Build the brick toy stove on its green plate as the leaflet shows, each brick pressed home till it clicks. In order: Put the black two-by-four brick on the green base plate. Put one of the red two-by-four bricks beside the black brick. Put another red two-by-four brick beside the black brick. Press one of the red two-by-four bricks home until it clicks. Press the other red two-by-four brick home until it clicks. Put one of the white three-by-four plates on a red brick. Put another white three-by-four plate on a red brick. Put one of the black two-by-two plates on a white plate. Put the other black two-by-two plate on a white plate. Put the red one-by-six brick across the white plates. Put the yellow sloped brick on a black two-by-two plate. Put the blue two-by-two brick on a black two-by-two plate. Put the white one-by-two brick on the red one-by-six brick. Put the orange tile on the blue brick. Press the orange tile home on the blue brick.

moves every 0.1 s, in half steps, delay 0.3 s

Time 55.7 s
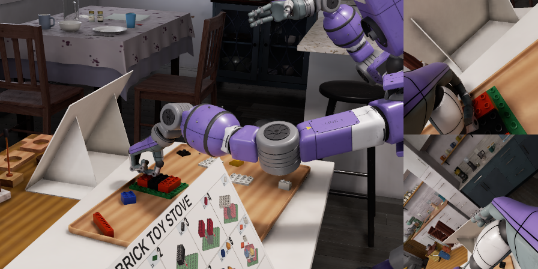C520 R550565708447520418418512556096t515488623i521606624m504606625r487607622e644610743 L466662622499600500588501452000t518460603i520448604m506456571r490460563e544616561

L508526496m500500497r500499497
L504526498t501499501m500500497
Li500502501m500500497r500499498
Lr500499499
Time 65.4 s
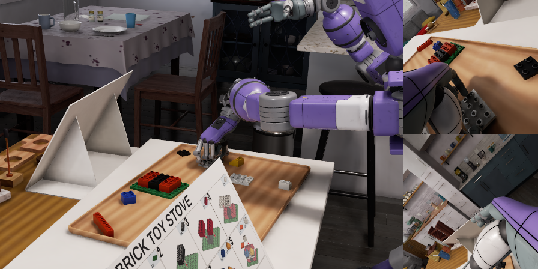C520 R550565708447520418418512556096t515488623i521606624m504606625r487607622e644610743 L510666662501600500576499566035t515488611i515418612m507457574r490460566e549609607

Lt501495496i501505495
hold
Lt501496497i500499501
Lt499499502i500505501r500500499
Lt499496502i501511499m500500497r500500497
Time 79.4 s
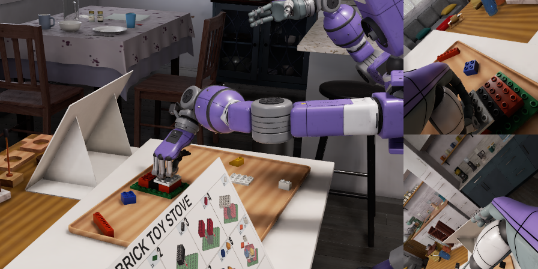C520 R550565707447520418418512556096t515488623i521606624m504606625r487607622e644610743 L479660616499600500561501579000t518460603i520448604m506456571r490460563e541605576

Li500503501m500500497r500499497
L504526502t501498501m500500497
Li500502501m500500497r500499498
Lr500499499
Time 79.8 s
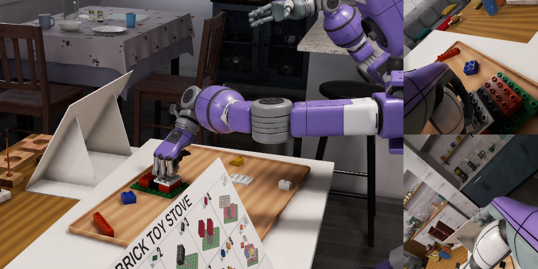C520 R550565708447520418418512556096t515488623i521606624m504606625r487607622e644610743 L479660616498600500561501579000t518460602i520448603m506456567r490460560e541605576

L504524502t501499501r500499499
L502514502t501500501i500500502m500500502r500500502
L500502500t500503503i499496503m500502504r500501505
L500494500t500505504i499494504m500500506r500501505
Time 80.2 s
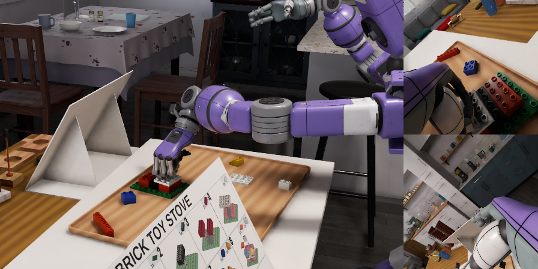C520 R550565708447520418418512556096t515488623i521606624m504606625r487607622e644610743 L479660616499600500561501579000t518459603i520448604m506456564r490459557e541605576

L500488500i499493503m500500505r500501506
Lt500505502i499496502m500500503r500500505
Lt500502501m500500502
Lm500500502
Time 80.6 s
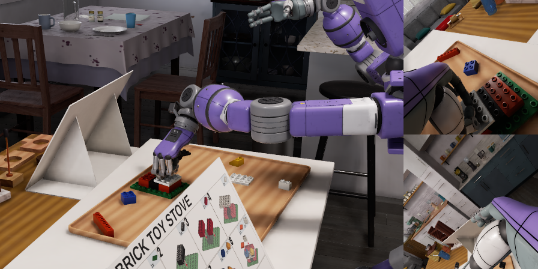C520 R549565708447520418418512556096t515488623i521606624m504606625r487607622e644610744 L479660616500600500561500579000t518462605i519444607m506457569r490460562e541604576

Lm500500502
Lt500497500i501503500m500500503
L500498502t500497498i501503498
L498498506t500498499i500503499
L498502504t500499499i500502499
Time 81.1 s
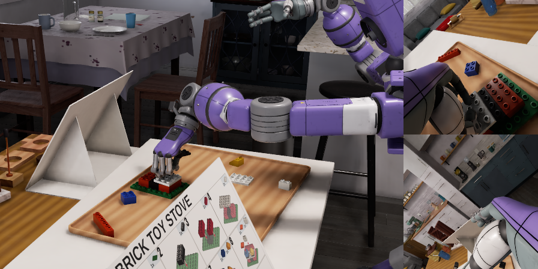C520 R550565708447520418418512556096t515488623i521606624m504606625r487607622e644610744 L479659616500600500561500579002t518465607i518441608m506457572r490459566e541604576

L500508502t500497498i500505498m500500498r500500498
L502512500t500501501i500500501m500499500r500501500
L502516500t500501500i500501500
L502518500t500501502i500497502r500500501
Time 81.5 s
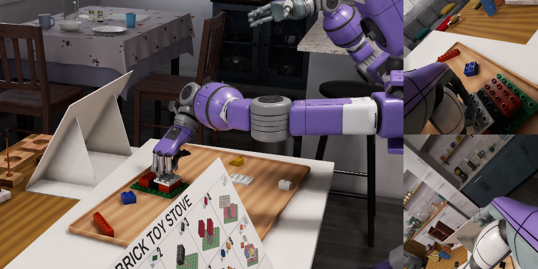C520 R550565708447520418418512556096t515488623i521606624m504606625r487607622e644610743 L479659617500600500561500579000t518462606i519444607m506457574r490459566e541604577

L502522498
L502526498i499497503
L500528496t500501501i500499501
L502528498t500499500i500502500m500500498r500500498
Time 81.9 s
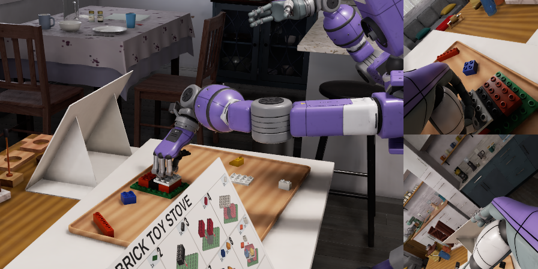C520 R550565708447520418418512556096t515488623i521606624m504606625r487607622e644610743 L479660617499600500561500579000t518461604i519446606m507456574r490460566e541605577

L504528500t500497499i500504499m500500497r500500497
Lt500495499i500505499m500500497r500500497
L504526500m500500497r500500497
Lm500500497r500500497
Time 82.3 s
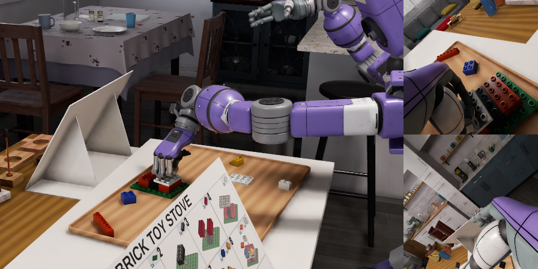C520 R550565708447520418418512556096t515488623i521606624m504606625r487607622e644610744 L479660616499600500561501579000t518460603i519446605m507456573r490460565e541605577

Lt500497500i500503500m500500497r500500497
Lt500498500i500503501m500500497r500500497
Li500502501m500500497r500499497
L504524500t500499501
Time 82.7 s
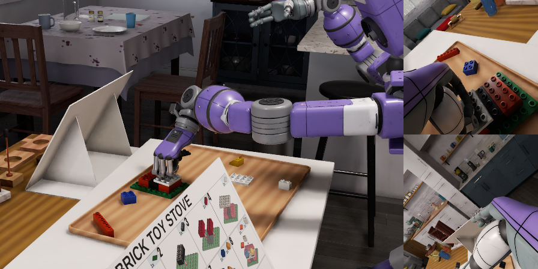C520 R550565708447520418418512556096t515488623i521606624m504606625r487607622e644610743 L479660616499600500561501579000t518459603i519447604m507456569r490460561e541605577

L502512500t500500502i500500502m500500501r500500501
L500500500t500503503i499497503m500502504r500501505e498490504
L500492500500500498500t500506503i499494503m500502505r500501508
L500488500t499506502m500502504
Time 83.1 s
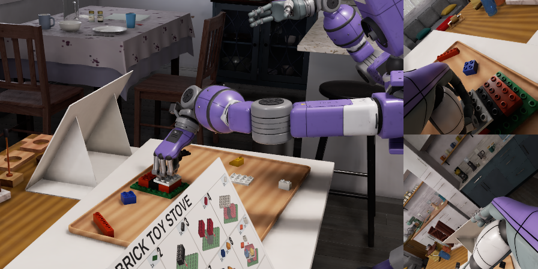C520 R550565708447520418418512556096t515488623i521606624m504606625r487607622e644610743 L479660616499600500561501579000t518459603i519447604m507456566r490459558e541605576

L500490500m500500502
Lm500500502
hold
Lm499499502
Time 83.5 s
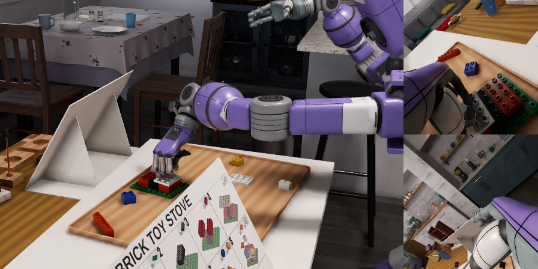C520 R550565708447520418418512556096t515488623i521606624m504606625r487607622e644610744 L479658616500600500561500579000t518464606i519442607m507458571r490460565e541603577

Lt500497500i500502500m499498502
L500506502t500497499i500502499
L500510502t500498500i500502500
L502514502t500500499i500502499
L502516500t501496498i501505498m500500498r500500498
L502520500t500502501i500500501m500500501r500500501
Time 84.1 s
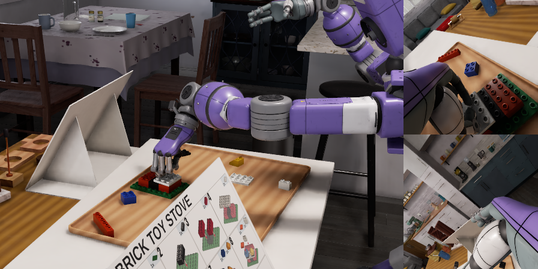C520 R550565708447520418418512556096t515488623i521606624m504606625r487607622e644610743 L479659616500600500561500579000t517463606i518442607m506457574r490460566e541603577

L502524500t500499500i500502500m500500499r500500499
L502526498t501497499i501504499m500500497r500500497
L502528498t501495498i501506498r500500497
L504526502t501496499m500500497r500500497
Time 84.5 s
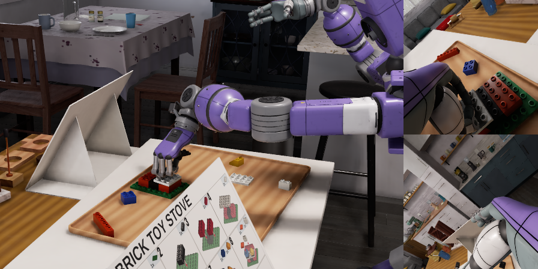C520 R550565708447520418418512556096t515488623i521606624m504606625r487607622e644610743 L479660616499600500561500579000t518461604i519445605m506457573r490460565e541604577

L506526506i500504500m500500497r500500497
Lm500500497
L506526504m500500497r500499497
Lm500500497r500499497
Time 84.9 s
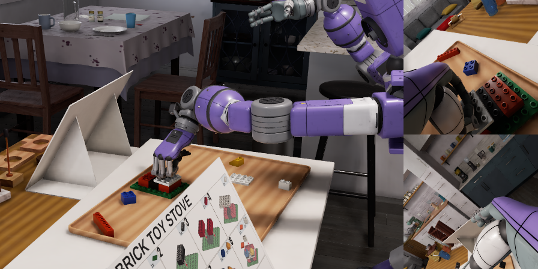C520 R550565707447520418418512556096t515488623i521606624m504606625r487607622e644610743 L479661616498600500561501579000t518459602i520447603m506456570r490460562e541605576

L504526502m500500497
hold
Lm500499498r500499499
L504524502
